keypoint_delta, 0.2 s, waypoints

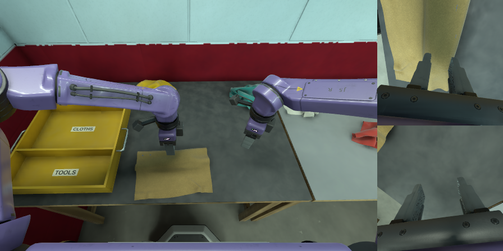R 209 521 321, 0 100 0, 45 0 89, 58. L -62 545 295, 1 99 -13, -1 13 99, 32. Base. Head 0 54. Camera 638, 0 81 58, 100 0 0

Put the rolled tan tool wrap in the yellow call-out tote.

R490502498484500506517500495 L487501496500500508500501499 B500500500 E499499
